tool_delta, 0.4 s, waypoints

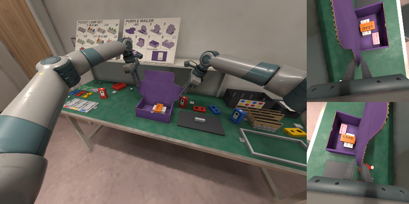R 186 345 588, -33 91 26, 29 -17 94, 20. L -107 317 680, 21 97 11, -30 17 -94, 20. Base. Camera 492, 0 57 82, 100 0 0

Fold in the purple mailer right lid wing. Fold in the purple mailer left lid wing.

R498489495499500501480 L497516495500500499480 B500500500
